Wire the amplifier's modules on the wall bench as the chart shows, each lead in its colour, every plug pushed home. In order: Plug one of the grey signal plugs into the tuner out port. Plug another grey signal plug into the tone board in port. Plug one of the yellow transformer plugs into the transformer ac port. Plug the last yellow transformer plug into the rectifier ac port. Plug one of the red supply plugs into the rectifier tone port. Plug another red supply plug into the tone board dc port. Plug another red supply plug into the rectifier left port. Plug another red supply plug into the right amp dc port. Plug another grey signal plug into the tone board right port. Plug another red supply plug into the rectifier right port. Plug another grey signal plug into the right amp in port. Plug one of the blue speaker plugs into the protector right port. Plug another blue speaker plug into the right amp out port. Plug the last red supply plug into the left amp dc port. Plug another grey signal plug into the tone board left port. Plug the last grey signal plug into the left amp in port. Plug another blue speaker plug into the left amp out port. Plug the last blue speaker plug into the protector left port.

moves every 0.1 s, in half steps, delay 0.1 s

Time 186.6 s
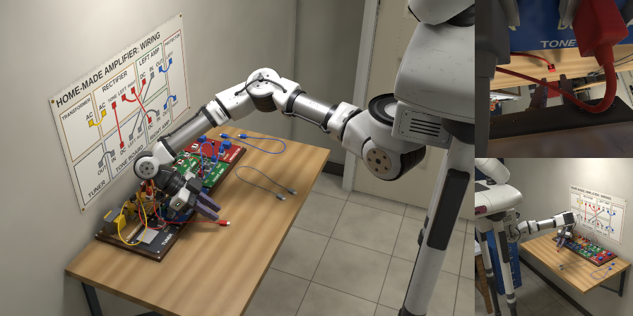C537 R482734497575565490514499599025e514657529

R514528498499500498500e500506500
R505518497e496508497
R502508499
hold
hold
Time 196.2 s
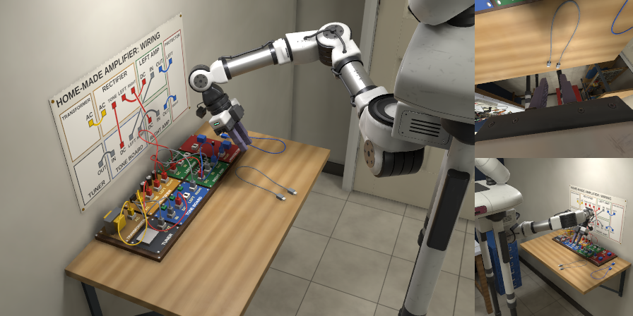C537 R504709537553581477541499591025e560639553

R556580474479544470500e526568519
R547576478481536474500e520572515
R532558483484524481500e513558509
R517538490488514488500e506536504
R506516495
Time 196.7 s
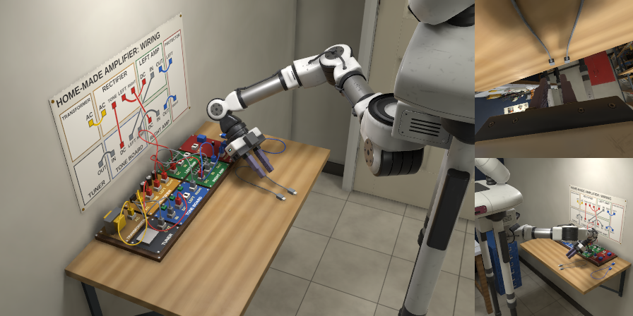C537 R517728531558560445570499572025e565655557

R502506499
hold
hold
R506504493
R515508484
R527518472
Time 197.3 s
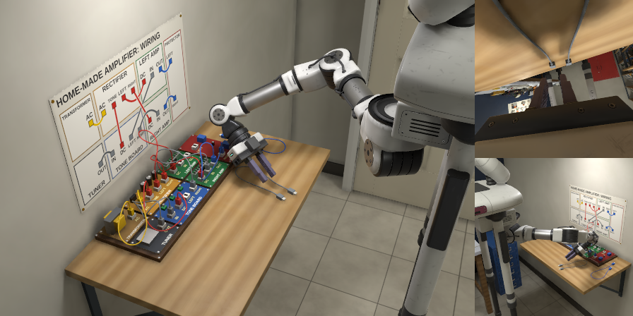C537 R518730530558558442571499570025e565657557

R533528467
R528534471
R519534480
R510526489
R505518496
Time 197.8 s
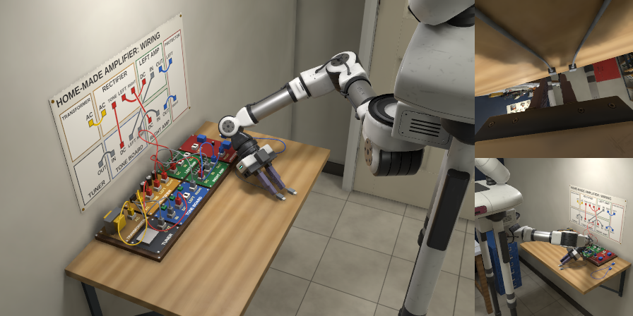C537 R525737523558558442571499570025e570661558

R502510499
R500504500
hold
R500500500500500500475
hold
